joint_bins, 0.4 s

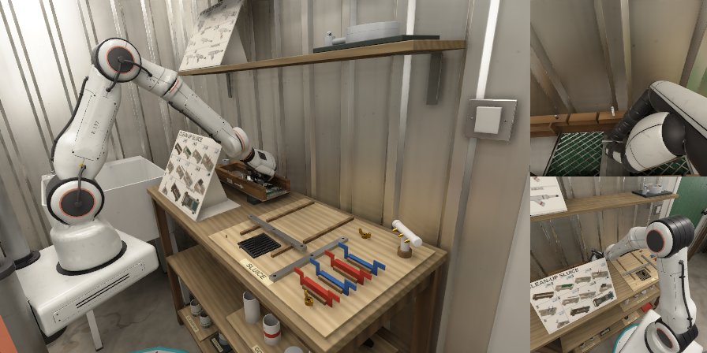R joints 17 22 114 88 21 -58, 718 -65 74, 30 55 -78, 82 -57 -8, 0, tips 24 55 177, 27 74 179, 9 64 89, -14 61 80, -31 60 72. Torso joints 478. Base. Camera -213 -814 483, 75 57 -33, 58 -81 -7

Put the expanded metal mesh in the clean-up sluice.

128 129 130 137 128 119 0 128 128 128 128 128 128 128 128 128 128 128 128 128 128 128 128 128 128 128
